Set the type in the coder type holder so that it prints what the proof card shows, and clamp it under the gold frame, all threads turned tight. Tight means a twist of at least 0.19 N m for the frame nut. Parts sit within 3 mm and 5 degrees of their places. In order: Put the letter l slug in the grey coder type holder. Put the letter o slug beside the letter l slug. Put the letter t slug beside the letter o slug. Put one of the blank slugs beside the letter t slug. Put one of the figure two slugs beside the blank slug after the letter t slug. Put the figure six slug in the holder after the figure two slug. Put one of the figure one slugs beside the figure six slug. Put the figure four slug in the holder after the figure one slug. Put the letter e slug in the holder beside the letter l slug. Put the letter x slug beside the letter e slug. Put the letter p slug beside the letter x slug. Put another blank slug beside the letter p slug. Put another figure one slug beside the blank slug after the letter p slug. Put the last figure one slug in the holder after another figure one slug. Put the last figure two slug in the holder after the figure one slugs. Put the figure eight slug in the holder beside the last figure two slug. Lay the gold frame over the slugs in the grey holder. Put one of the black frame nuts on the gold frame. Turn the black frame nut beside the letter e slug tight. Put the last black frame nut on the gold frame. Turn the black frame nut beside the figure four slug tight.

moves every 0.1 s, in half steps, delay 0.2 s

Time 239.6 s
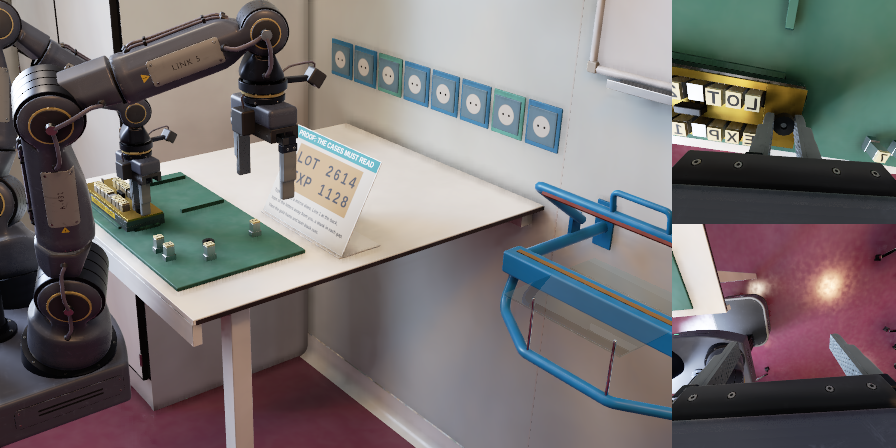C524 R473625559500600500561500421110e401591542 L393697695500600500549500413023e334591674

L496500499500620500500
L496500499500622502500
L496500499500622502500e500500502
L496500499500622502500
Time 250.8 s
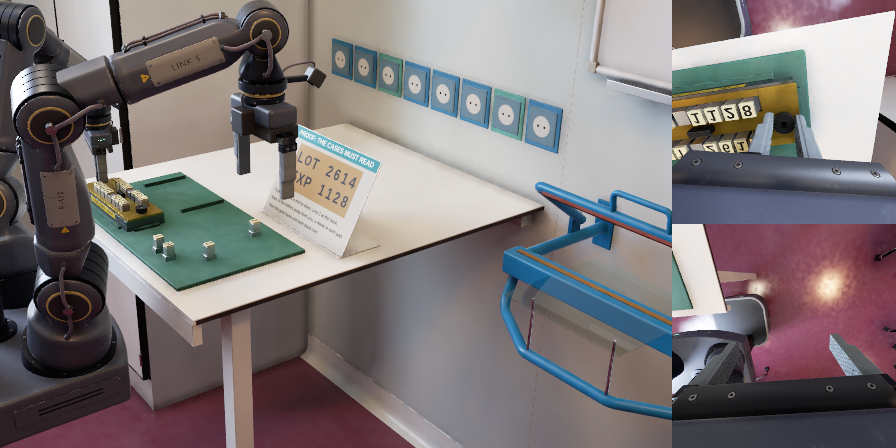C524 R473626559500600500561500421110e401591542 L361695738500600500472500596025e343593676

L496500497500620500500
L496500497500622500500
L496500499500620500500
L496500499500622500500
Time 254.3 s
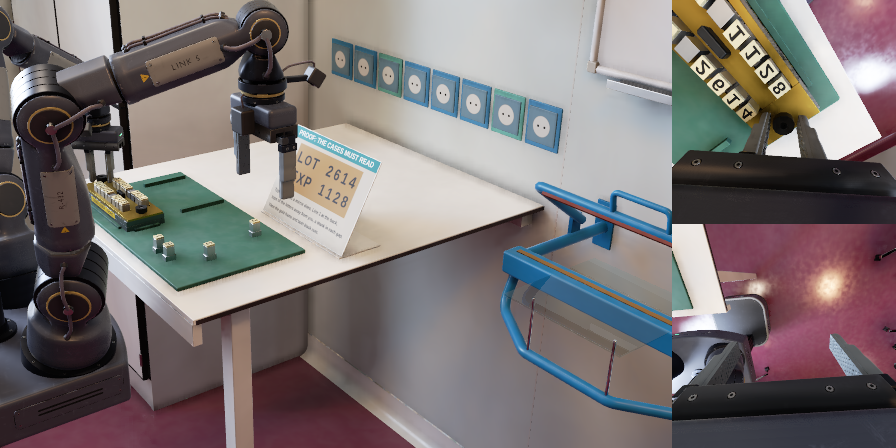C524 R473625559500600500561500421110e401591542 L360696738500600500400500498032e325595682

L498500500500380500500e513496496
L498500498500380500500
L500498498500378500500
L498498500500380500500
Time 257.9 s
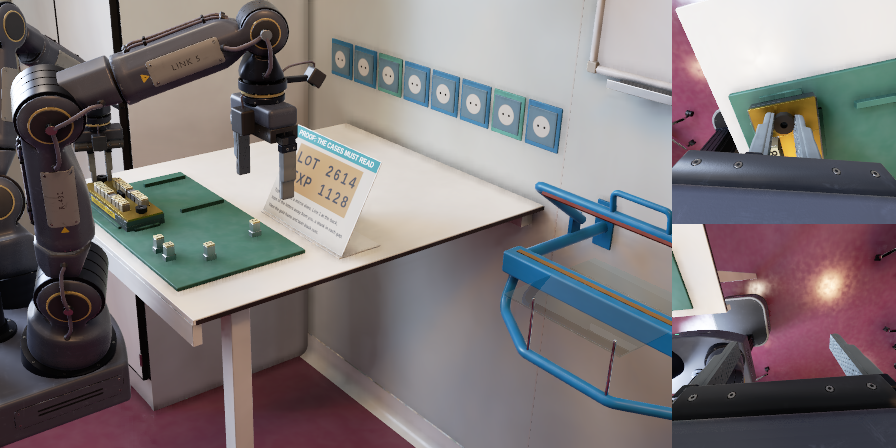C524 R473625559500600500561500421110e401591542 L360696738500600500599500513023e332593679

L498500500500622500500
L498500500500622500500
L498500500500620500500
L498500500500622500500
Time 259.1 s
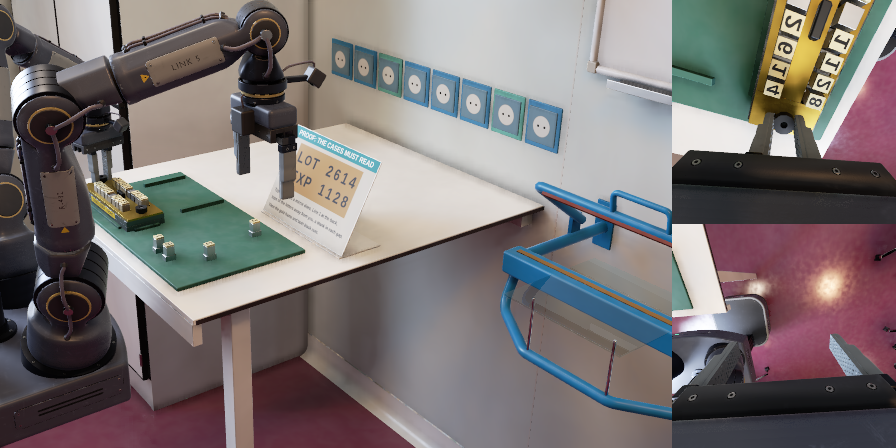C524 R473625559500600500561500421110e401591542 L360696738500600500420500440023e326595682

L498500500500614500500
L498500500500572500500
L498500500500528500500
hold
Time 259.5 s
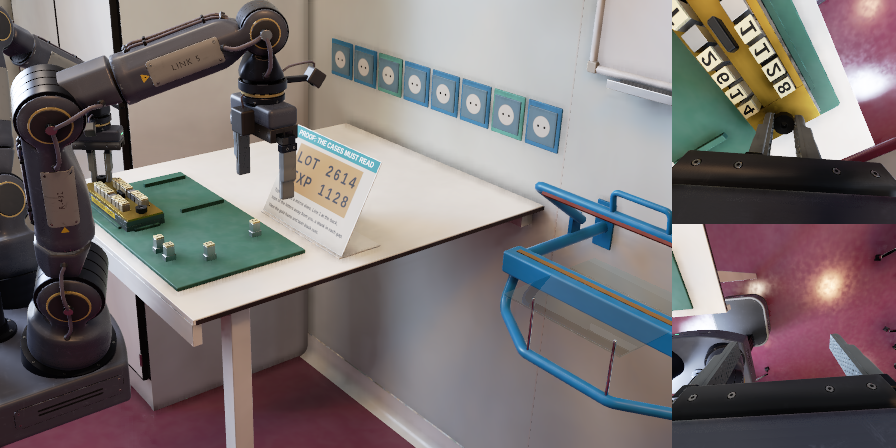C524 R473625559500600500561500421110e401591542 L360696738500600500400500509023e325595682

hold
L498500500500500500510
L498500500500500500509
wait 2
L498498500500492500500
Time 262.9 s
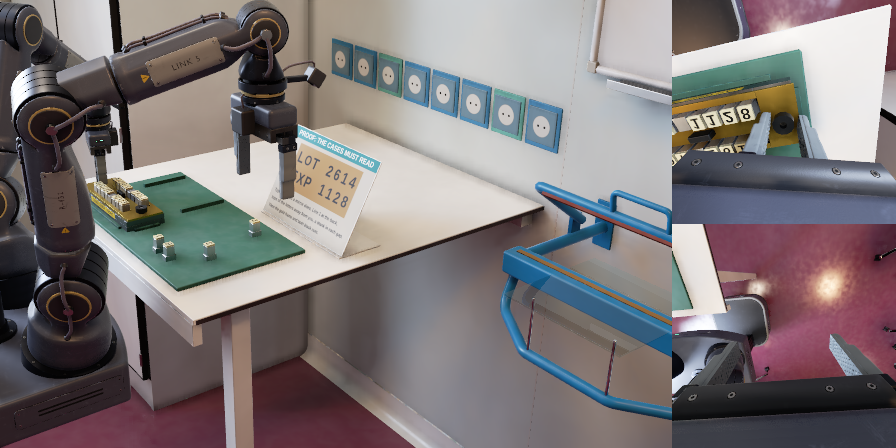C524 R473625559500600500561500421110e401591542 L360696738500600500462500593031e343593676

hold
L498498500500508500500
L498498500500548500500
L498498500502594500500
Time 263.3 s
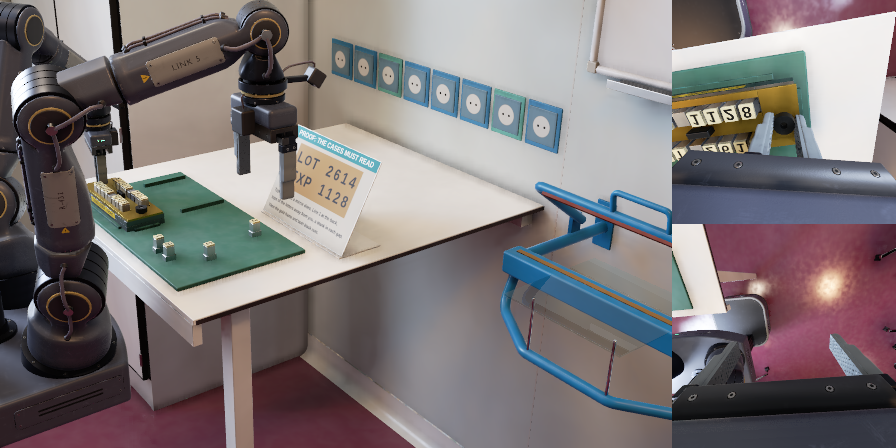C524 R473625559500600500561500421110e401591542 L360696738500600500461500592025e343593676

L498498500500616500500
L498498500500620500500
L498498500500622500500
L498498500500622500500
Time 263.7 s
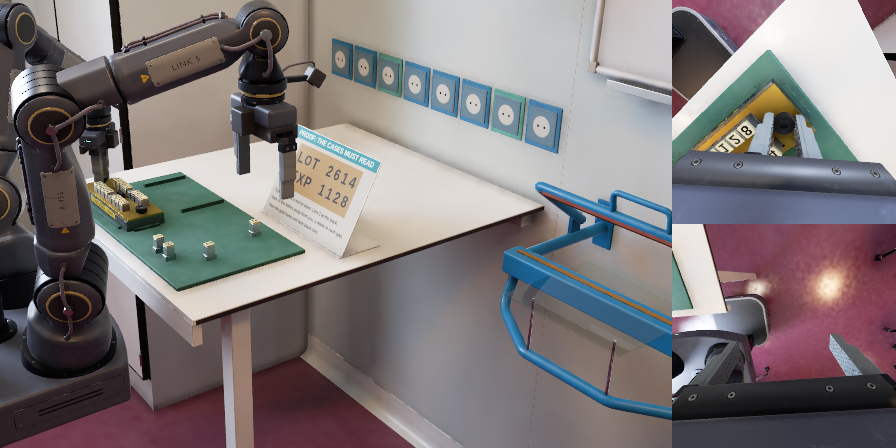C524 R473625559500600500561500421110e401591542 L360696738500600500524500597025e339593677

L498498500500622498500
L498498500500620498500
L498498500500622500500
L498498500500620500500
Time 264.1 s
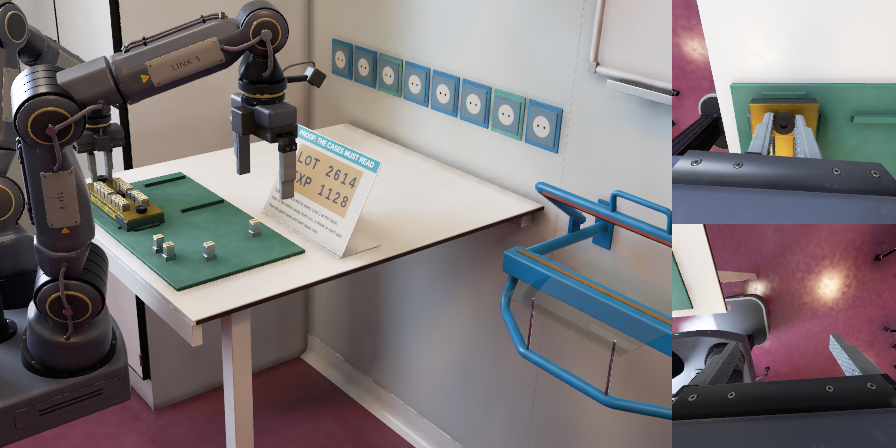C524 R473625559500600500561500421110e401591542 L360696738500600500594500533025e333594679

L498498500500622500500
L498498500500620500500
L498498500500622500500
L498498500500624500500
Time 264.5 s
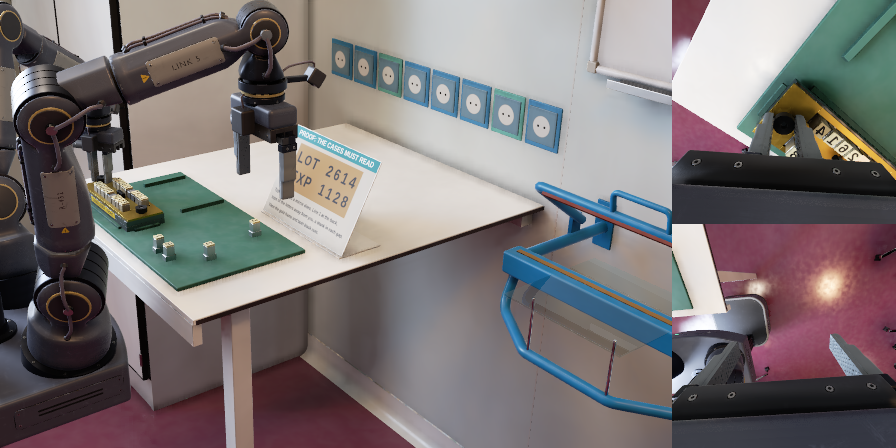C524 R473625559500600500561500421110e401591542 L360696738500600500592500460025e331594680

L498498500500620500500
L498498500500620500500
L498498500500622500500
L498498500500620500500
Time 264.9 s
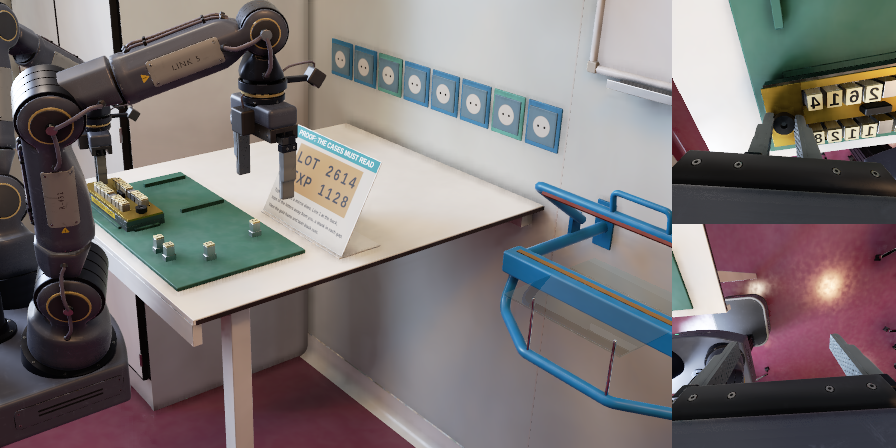C524 R473625559500600500561500421110e401591542 L360696738500600500527500404025e329594681

L498498500500624500500
L498500500500624500500
L498500500500622500500
L498500500500620500500
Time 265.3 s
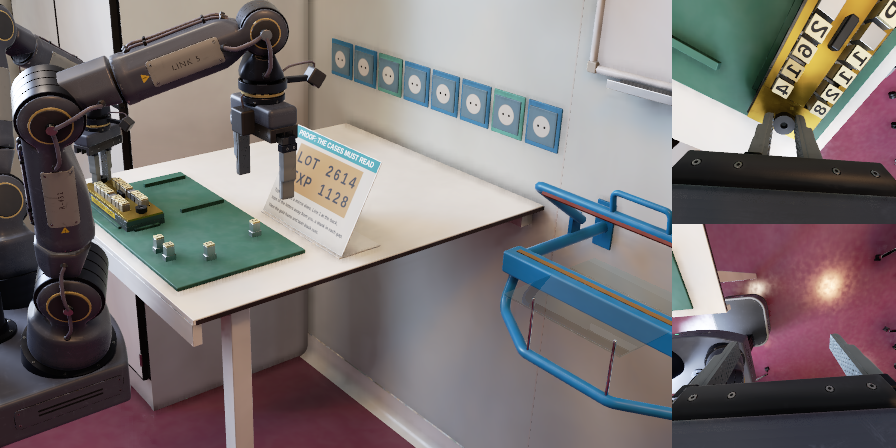C524 R473625559500600500561500421110e401591542 L360696738500600500443500418025e327595681

L498500500500622500500
L498500500500614500500
L498498500500572500500
hold
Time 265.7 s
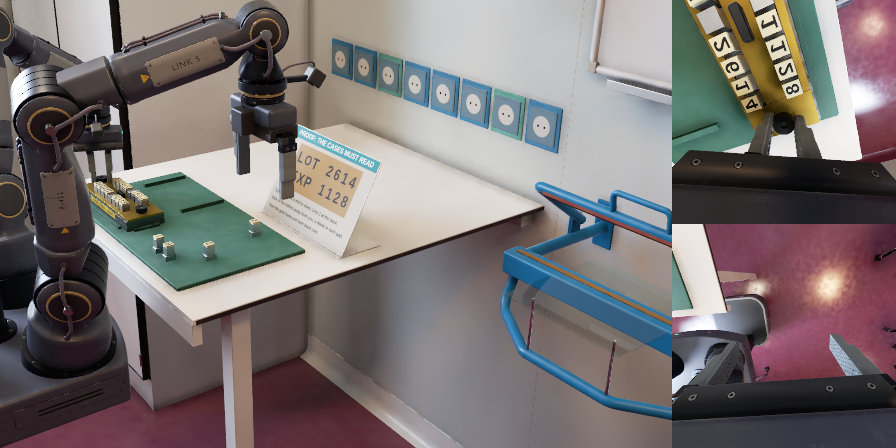C524 R473625559500600500561500421110e401591542 L360696738500600500400500499025e325595682

hold
hold
L498498500500500500510
L498498500500500500507
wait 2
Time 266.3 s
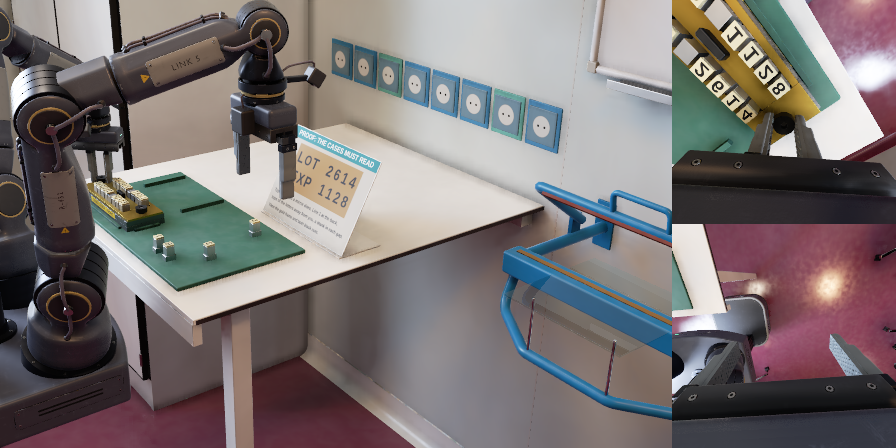C524 R473625559500600500561500421110e401591542 L360696738500600500401500511025e325595682

hold
hold
L498500498500474500500
L498500498500428500500
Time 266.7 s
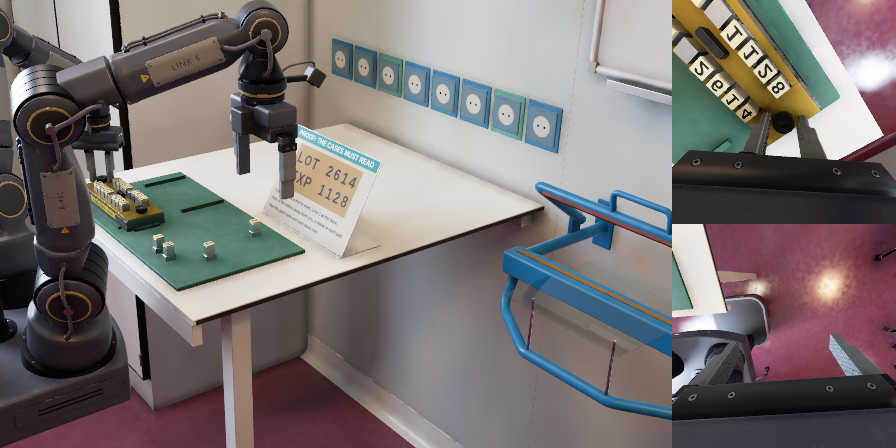C524 R473625559500600500561500421110e401591542 L360696738500600500401500511032e325595682

L498500498500392500500
L498498500500382500500e515496496
L498498500500376500500
L500498500500380500500
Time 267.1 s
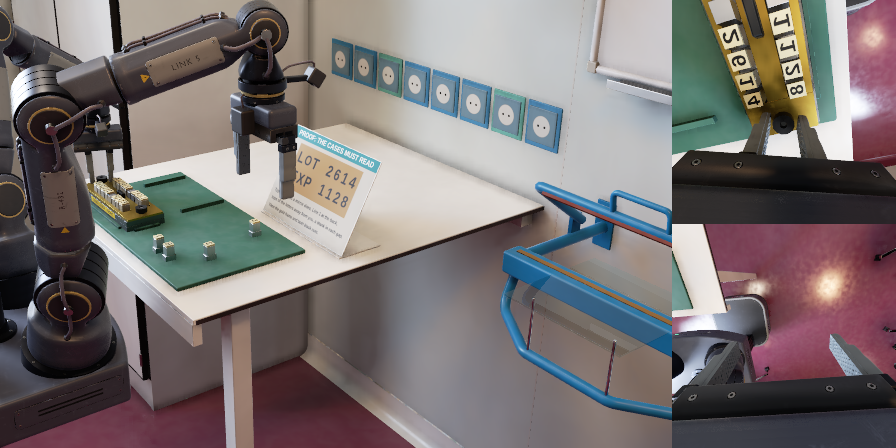C524 R473625559500600500561500421110e401591542 L360696738500600500415500448032e326595682

L498500498500378500500
L498500500500378500500
L498500498500380500500
L500498498500378500500
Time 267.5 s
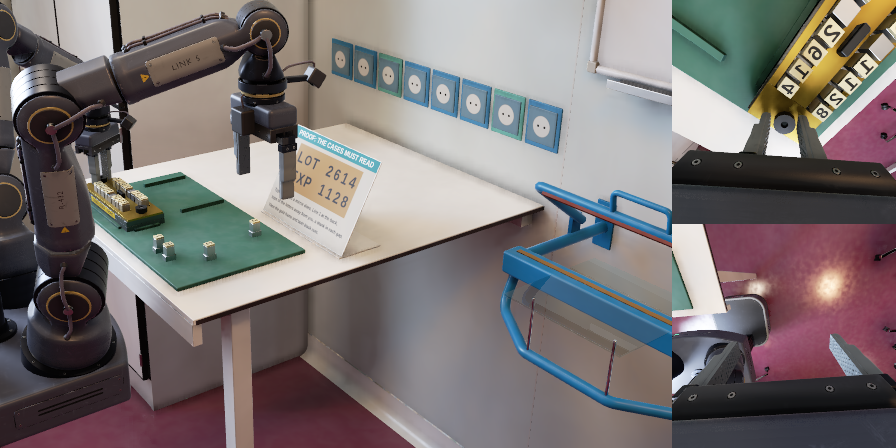C524 R473625559500600500561500421110e401591542 L360696738500600500474500403032e328594681

L500498498500378500500
L498498500500380500500
L498500500500380500500
L498500500500378500500
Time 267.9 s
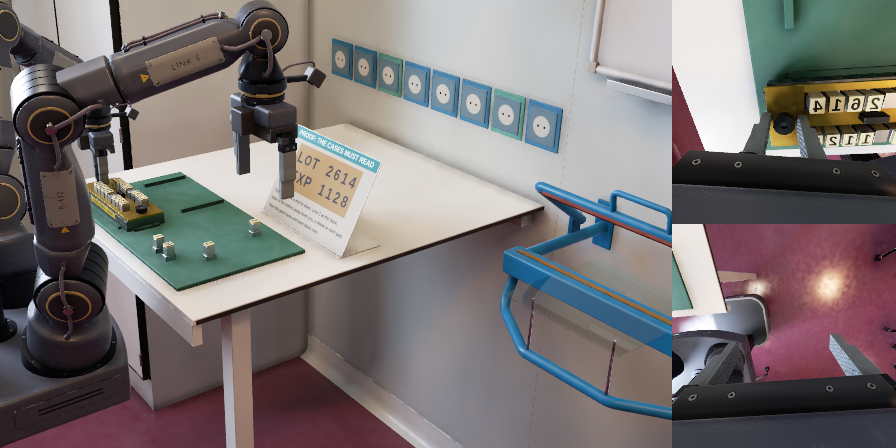C524 R473625559500600500561500421110e401591542 L360696738500600500566500424032e330594680

L498498498500380498500
L498498498500378498500
L498498498500380500500
L498500500500380500500
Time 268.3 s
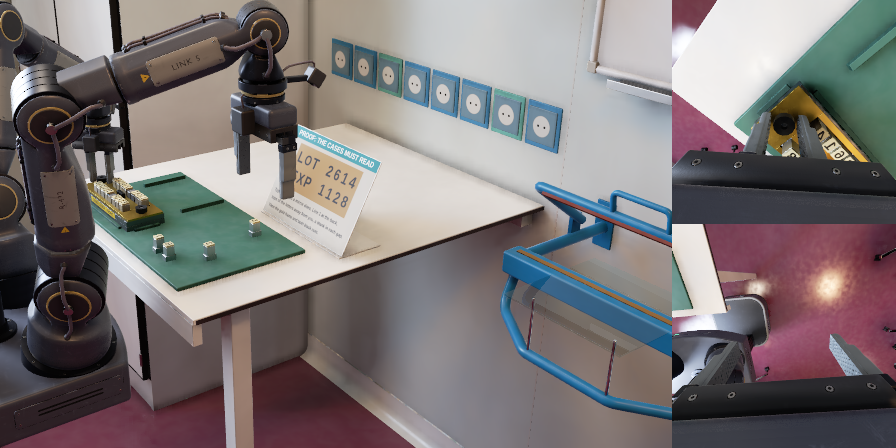C524 R473625559500600500561500421110e401591542 L360696738500600500600500491032e331594680

L498500500500380500500e524498492
L498500498500380500500
L500498498500380500500
L498498498500378500500
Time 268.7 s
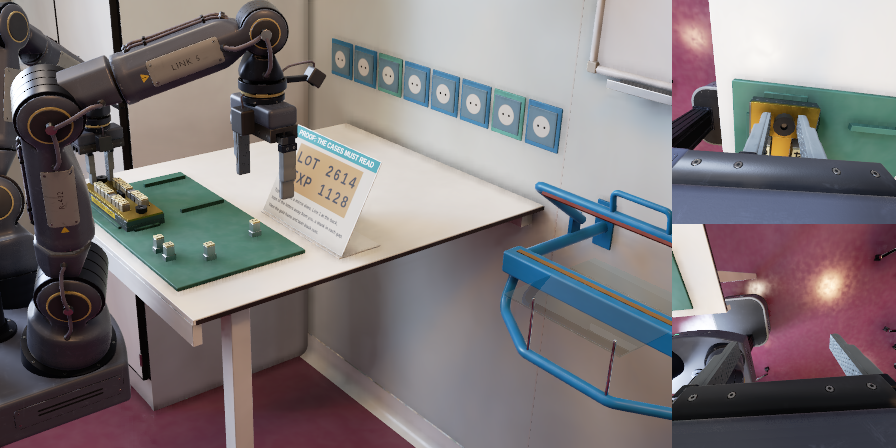C524 R473625559500600500561500421110e401591542 L360696738500600500563500578032e336593678

L498498500500380500500
L498498500500380500500
L498500500500404500483
L498500498500450500500
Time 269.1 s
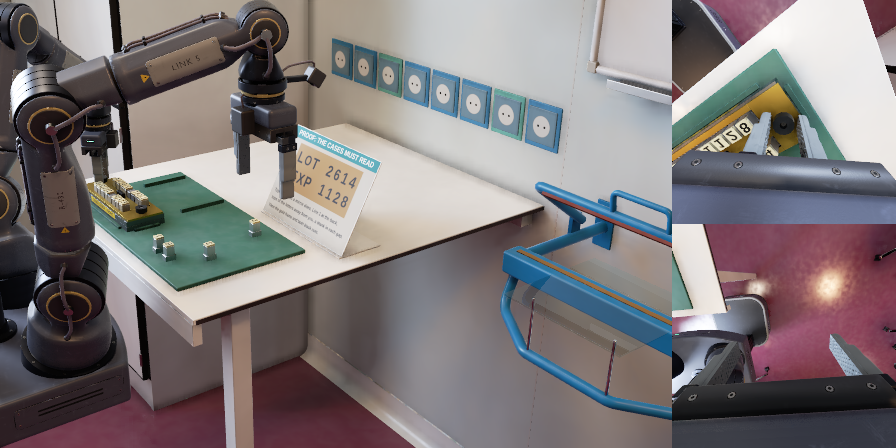C524 R473625559500600500561500421110e401591542 L360696738500600500481500598032e342593676

hold
hold
L498498500
hold
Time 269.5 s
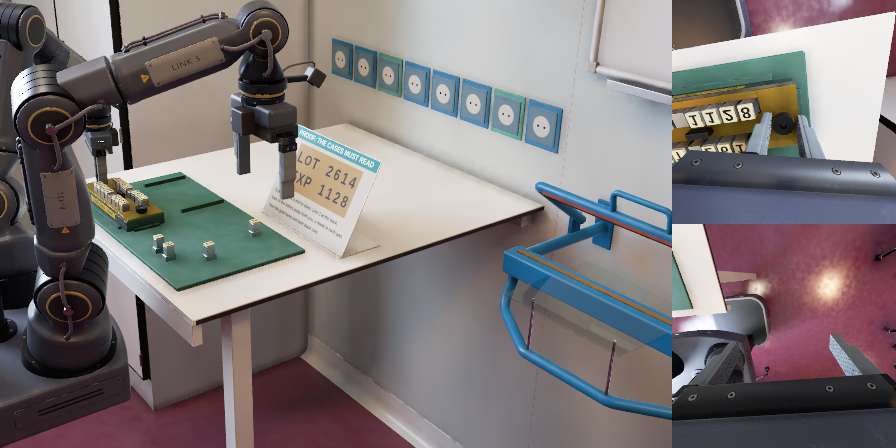C524 R473625559500600500561500421110e401591542 L360696738500600499460500592026e344593676

L498498500502526498500
L498498500502572498500
L498498500500608500500
L498498500500618500500
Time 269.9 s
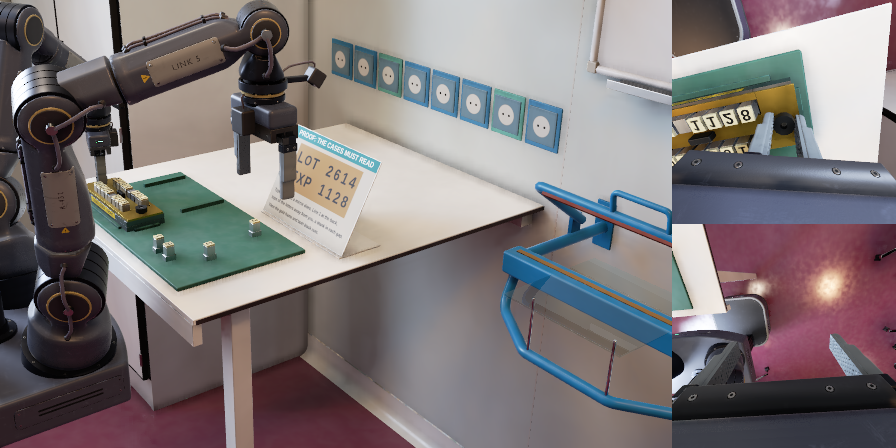C524 R473625559500600500561500421110e401591542 L360696738500600500473500596025e343593676

L498498500500618500500
L498498500500620500500
L498498500500622500500
L498498500500620500500
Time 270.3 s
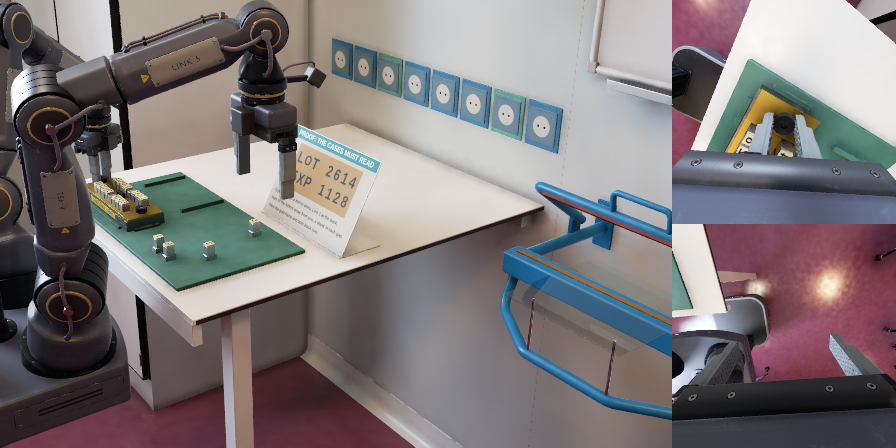C524 R473625559500600500561500421110e401591542 L360696738500600500554500584025e337593678

L498498500500620500500
L498498500500620500500
L498498500500624500500
L498498500500620500500
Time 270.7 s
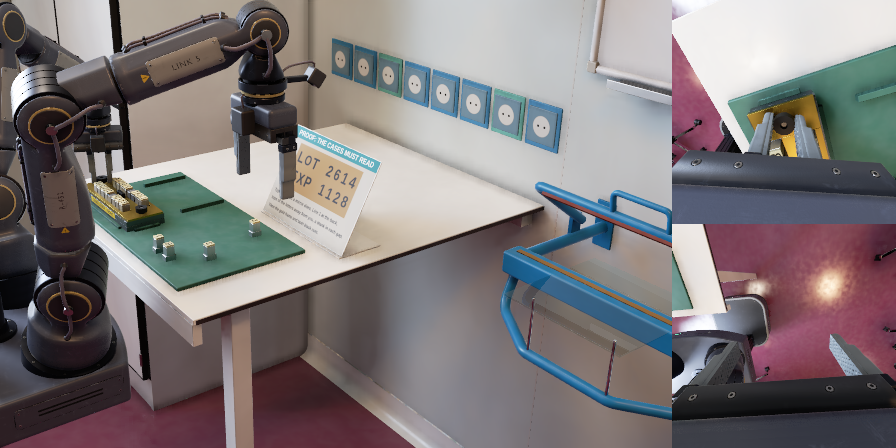C524 R473625559500600500561500421110e401591542 L360696738500600500599500512025e333594679

L498498500500620500500
L498498500500620500500
L498498500500622500500
L498498500500620500500
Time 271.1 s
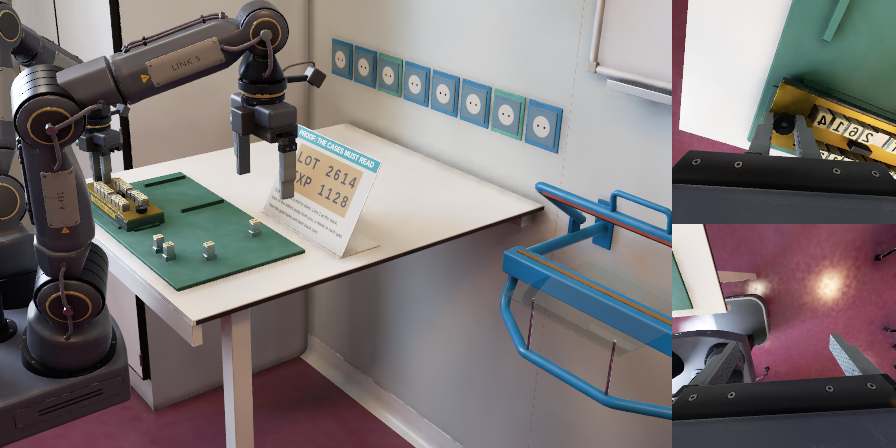C524 R473625559500600500561500421110e401591542 L360696738500600500573500432025e330594680

L498498500500620500500
L498498500500622500500
L498498500500620500500
L498498500500620500500
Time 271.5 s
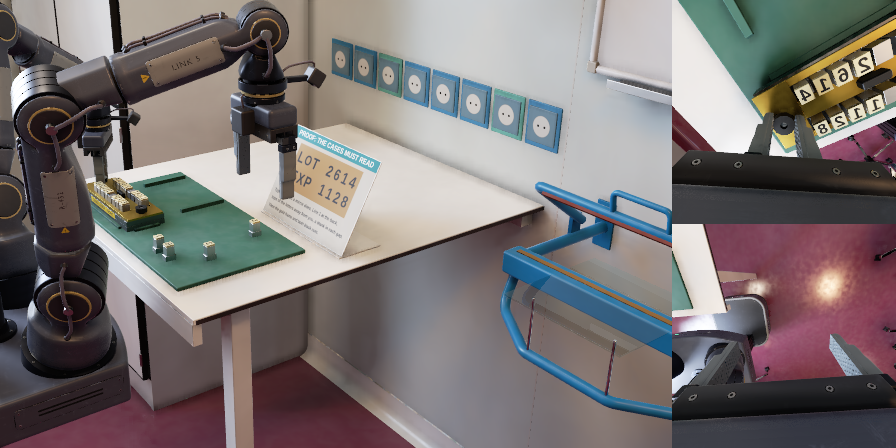C524 R473625559500600500561500421110e401591542 L361697738500600500495500400025e328595681

L498498500500622500500
L498498500500620500500
L498498500500622500500
L498498500500624500500
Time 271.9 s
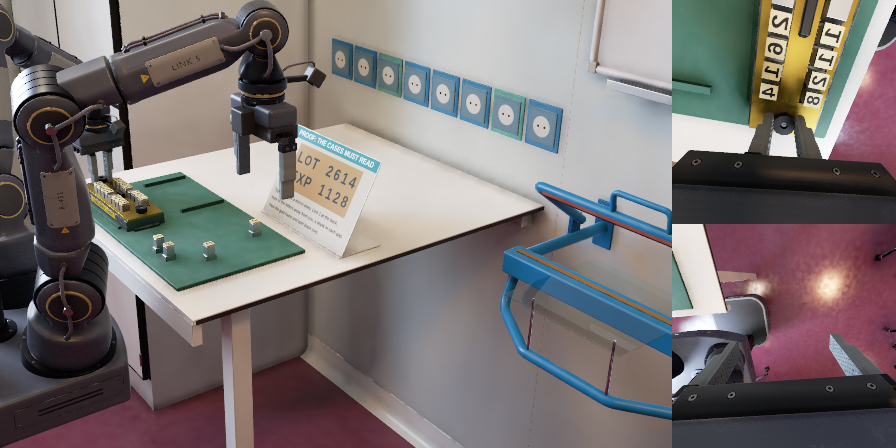C524 R473625559500600500561500421110e401591542 L360697738500600500421500439025e326595682

L498498500500596500500
L498498500500550500500
hold
hold
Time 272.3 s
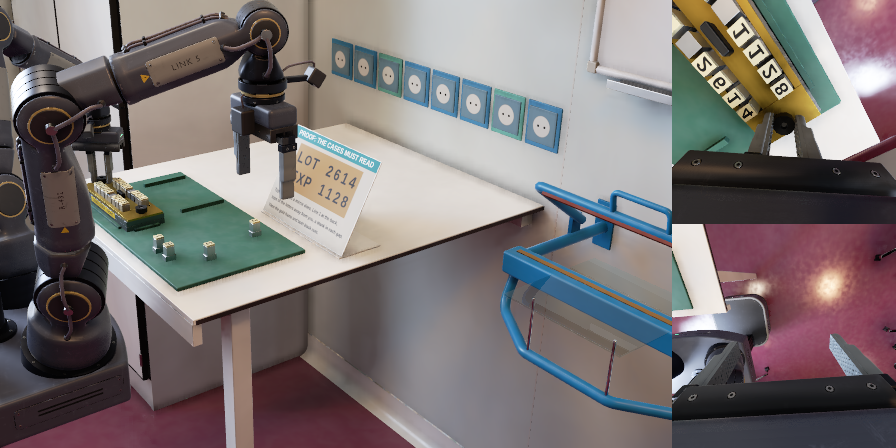C524 R473625559500600500561500421110e401591542 L360697738500600500401500511025e325595682

hold
L498498500500500500510
L498498500500500500507
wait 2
L498500498500474500500
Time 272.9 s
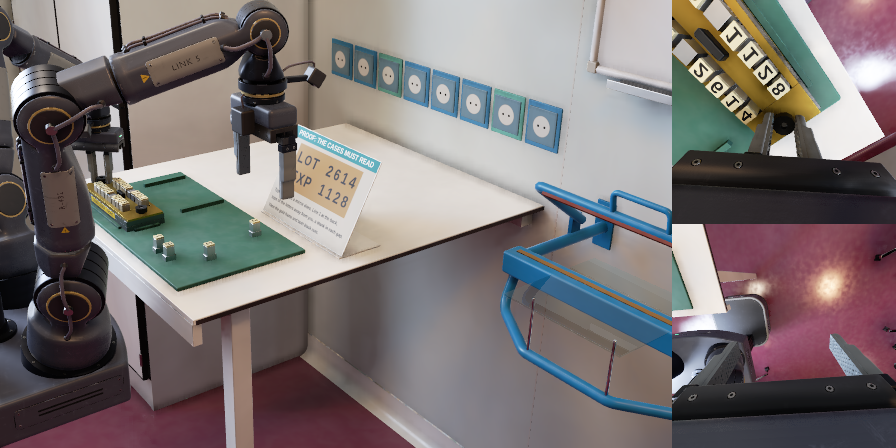C524 R473625559500600500561500421110e401591542 L360696738500600500401500512034e325595682

L498500498500426500500
L498500498500392500500
L498498500500380500500
L498498500500378500500e515496496
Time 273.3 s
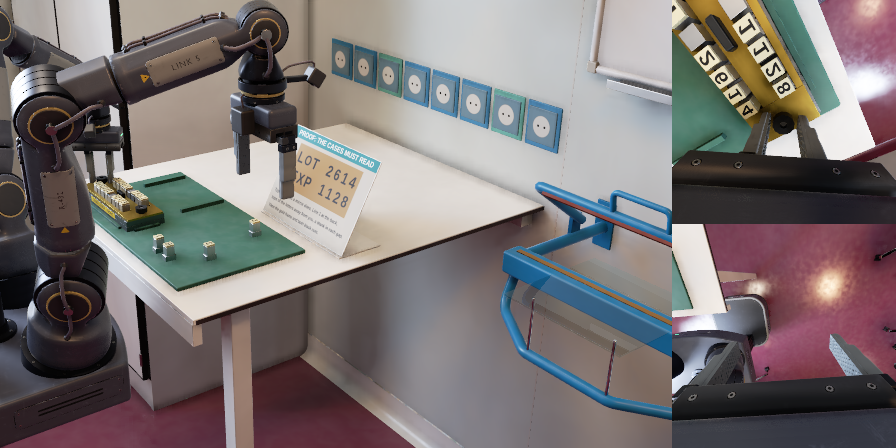C524 R473625559500600500561500421110e401591542 L360697738500600500401500488032e325595682

L498498500500378500500
L500500498500376500500
L498500498500380500500
L498498498500376500500
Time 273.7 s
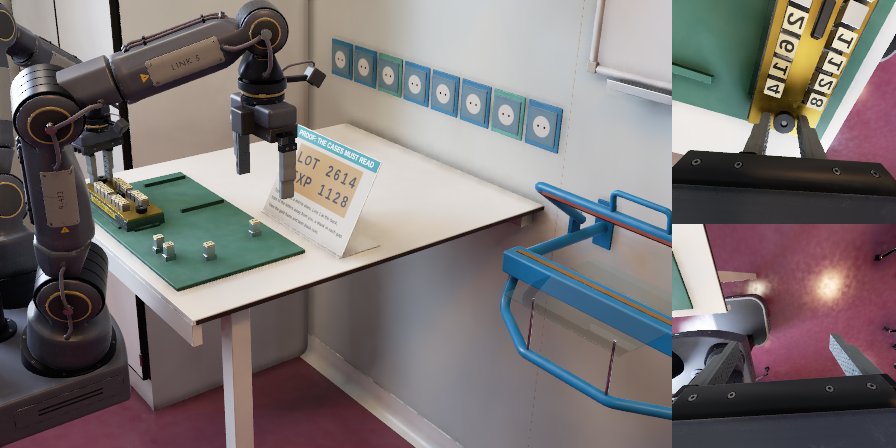C524 R473625559500600500561500421110e401591542 L360696738500600500454500411032e328594681

L498498498500378500500
L498500500500376500500
L498500500500378500500
L498498500500380500500
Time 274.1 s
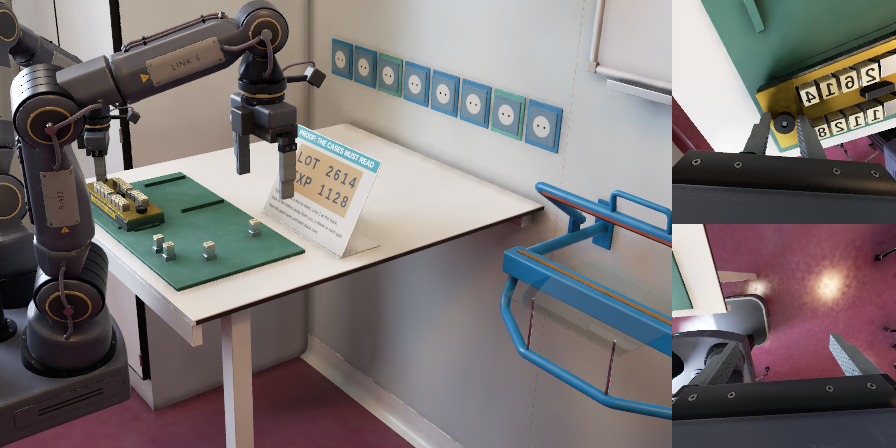C524 R473625559500600500561500421110e401591542 L360696738500600500529500404032e329594681

L500498498500378500500
L500498498500378500500
L498498498500380498500
L498500500500380498500
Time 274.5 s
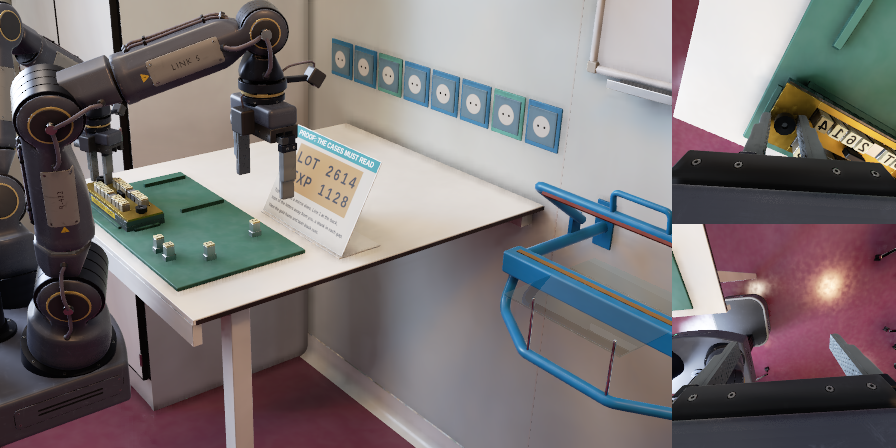C524 R473625559500600500561500421110e401591542 L360697738500600500592500462032e331594680

L498500498500378500500
L498498500500376500500e526498492
L498498498500376500500
L500498500500380500500
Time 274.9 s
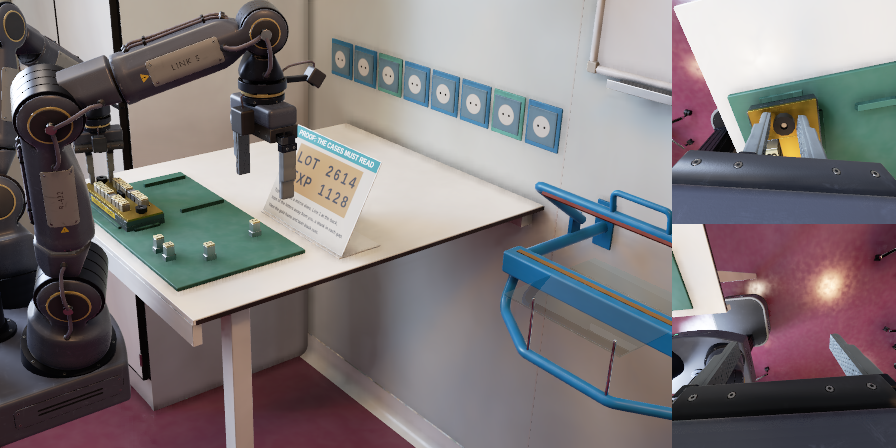C524 R473625559500600500561500421110e401591542 L360697738500600500583500556032e335593679

L498500500500378500500
L498500500500378500500
L498500498500378500500
L498498498500404500483
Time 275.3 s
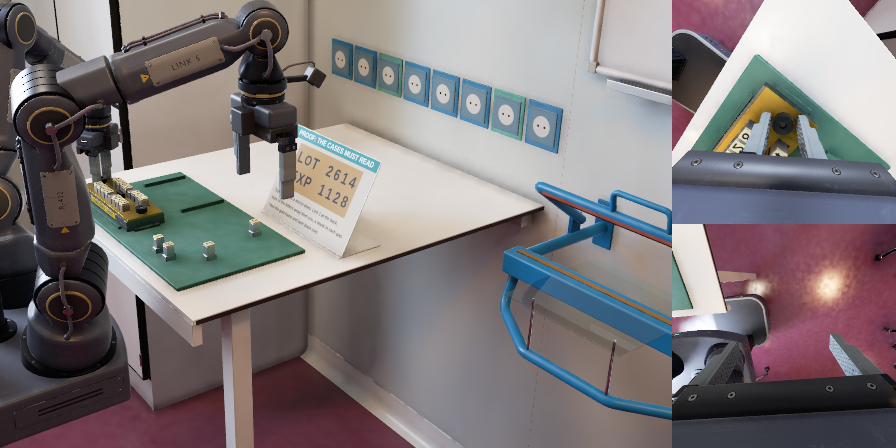C524 R473625559500600500561500421110e401591542 L360696738500600500521500598032e339593678

L498498498500452500500
hold
hold
hold
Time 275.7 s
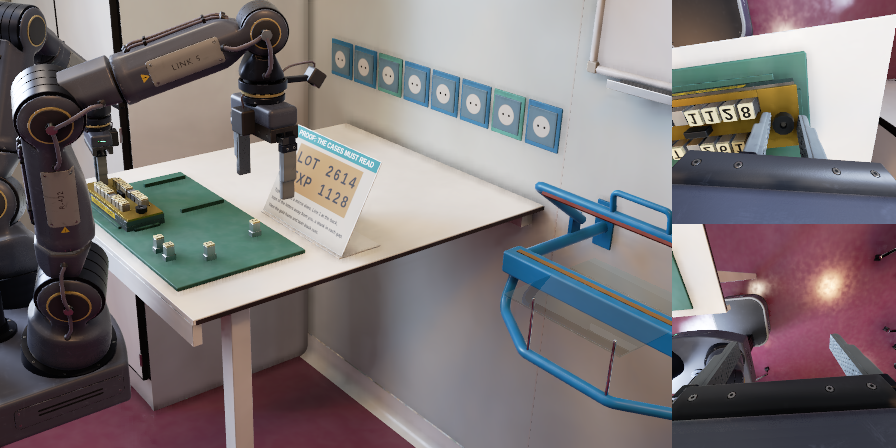C524 R473625559500600500561500421110e401591542 L360696738500600500456500590032e344593676

hold
L498500500502526500500
L498500500502572500500
L498500500500608500500
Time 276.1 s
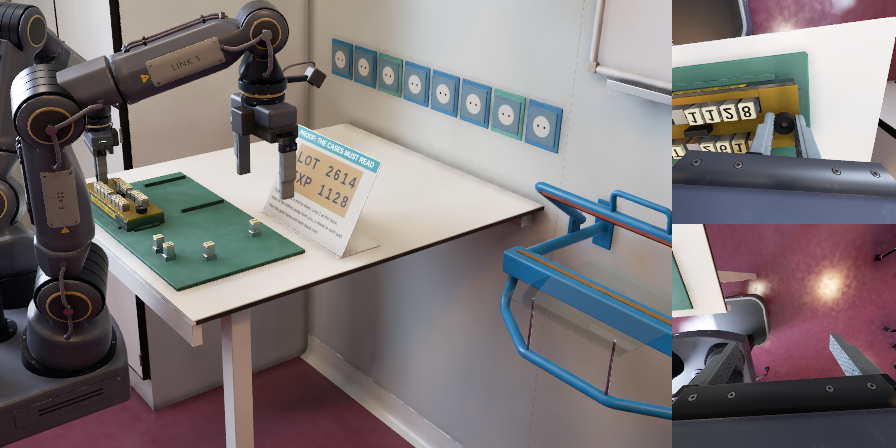C524 R473625559500600500561500421110e401591542 L360696738500600500458500591023e343593676

L498500500500618500500
L498500500500620498500
L498500500500620500500
L498500500500622500500
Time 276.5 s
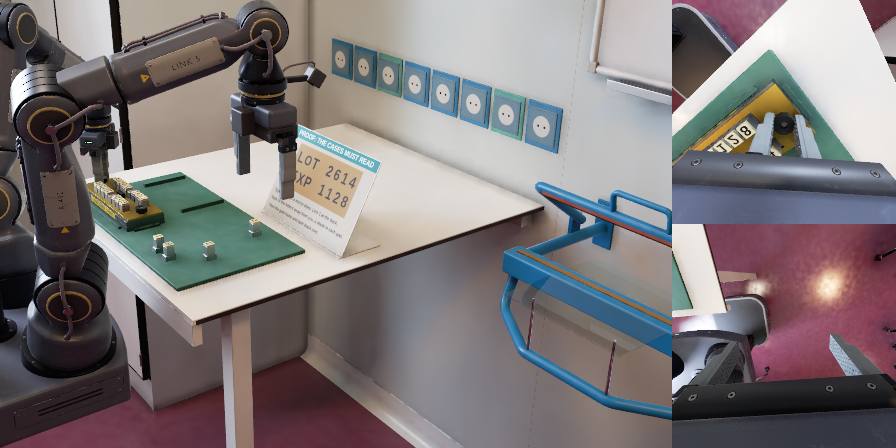C524 R473625559500600500561500421110e401591542 L360697738500600500521500598023e338593677

L498500500500620500500
L498500500500622500500
L498500500500620500500
L498500500500622500500
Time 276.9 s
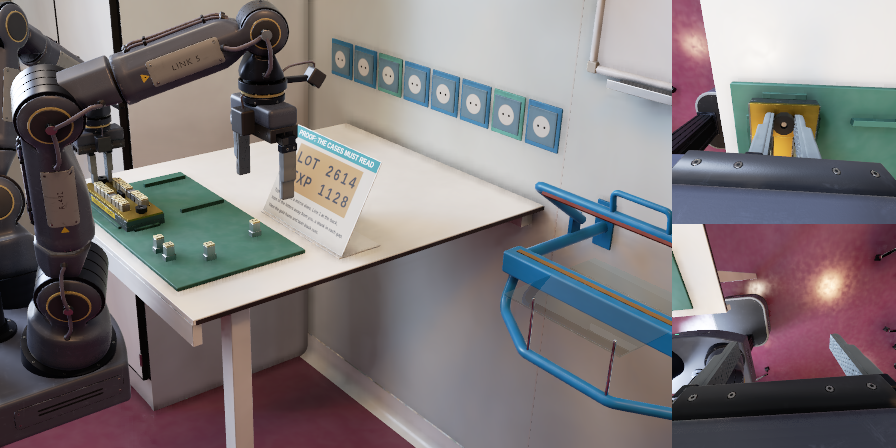C524 R473625559500600500561500421110e401591542 L360697738500600500588500547023e334593679

L498500500500622500500
L498500500500620500500
L498500500500620500500
L498500500500618500500
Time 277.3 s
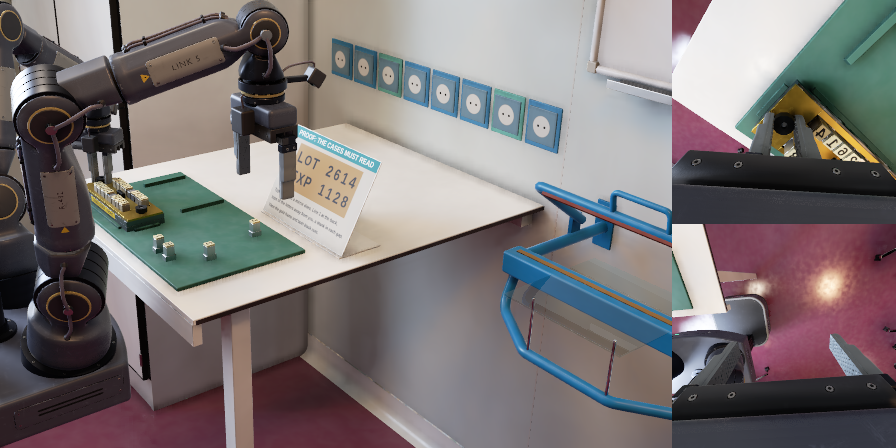C524 R473625559500600500561500421110e401591542 L360697738500600500588500453023e330594680

L498500500500620500500
L498500500500622500500
L498500500500622500500
L498500500500620500500
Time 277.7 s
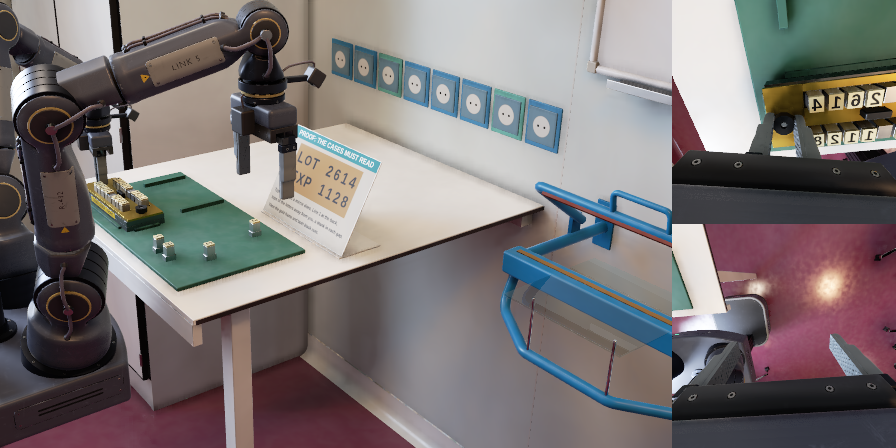C524 R473625559500600500561500421110e401591542 L360697738500600500521500402023e328595681

L498500500500620500500
L498500500500610500500
L498500500500590500500
L498500500500568500500
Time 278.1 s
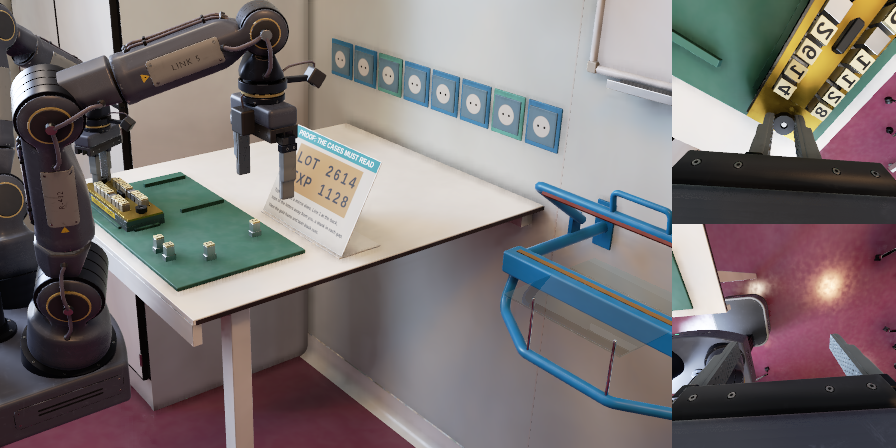C524 R473625559500600500561500421110e401591542 L360697738500600500448500414023e327595682

L498500500500548500500
L498500500500532500500
L498500500500516500500
hold
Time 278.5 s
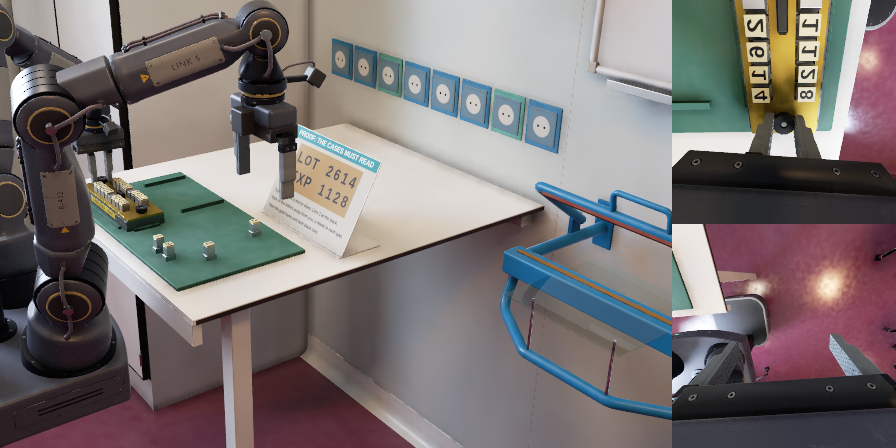C524 R473625559500600500561500421110e401591542 L360697738500600500412500453023e326595682

hold
L498500500502502500513
hold
L498500500500502500500
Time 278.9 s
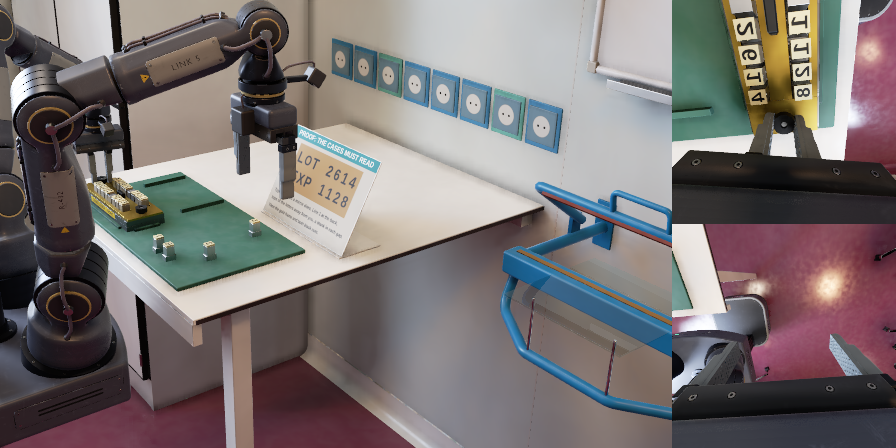C524 R473625559500600500561500421110e401591542 L360697738500600500410500456023e326595682

hold
hold
L498498498
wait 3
L498476498
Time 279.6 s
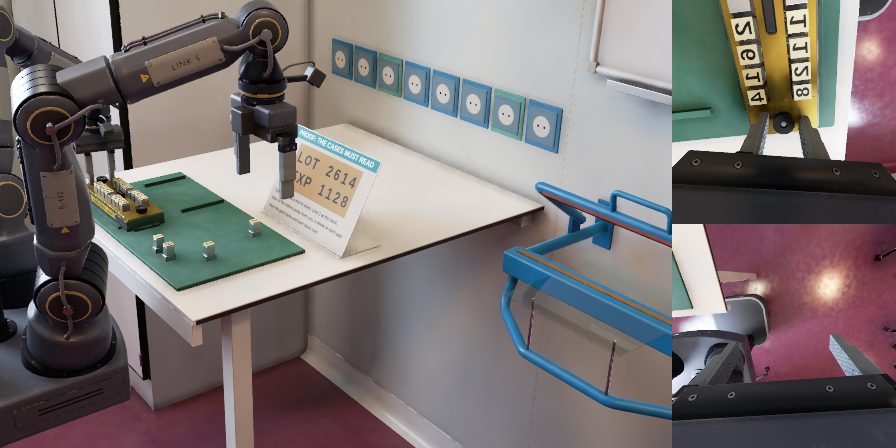C524 R473625559500600500561500421110e401591542 L360697738500600500410500457036e326595682

L500454498500498500500
L511446498500486500500
L525454498500472500500
L541450498500452500500
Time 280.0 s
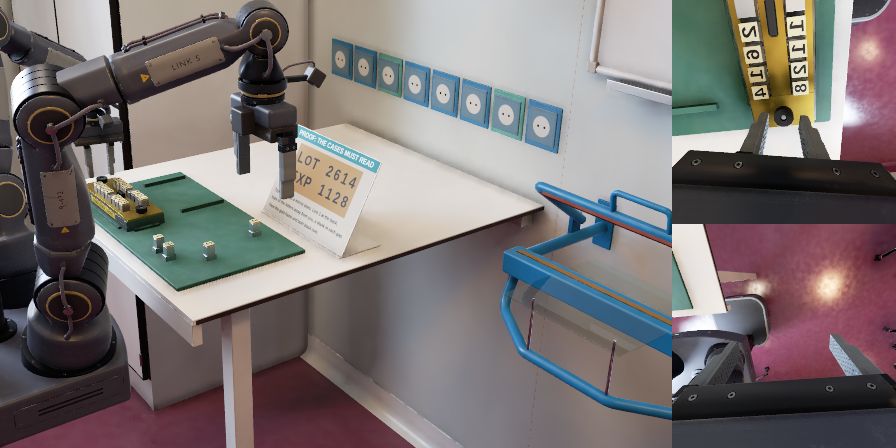C524 R473625559500600500561500421110e401591542 L361690738500600500412500453036e324594680

L555438499500434500500
L561432498500426500500
L559436497500430500500
L547448497500442500500
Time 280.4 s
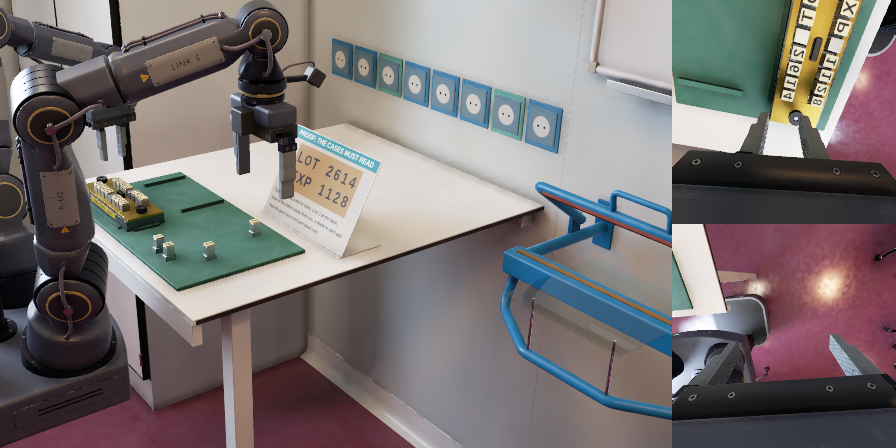C524 R473625559500600500561500421110e401591542 L372678738500600500439500421036e326594679

L533464499500458500500
L514482498500478498500
L504494499
hold
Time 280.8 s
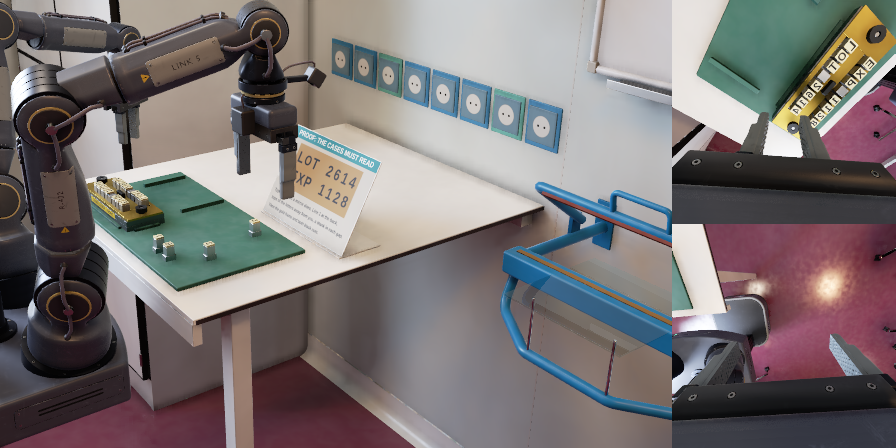C524 R473625559500600500561500421110e401591542 L379670738499600500466500406036e329594680

L498498500500500500500
hold
hold
hold
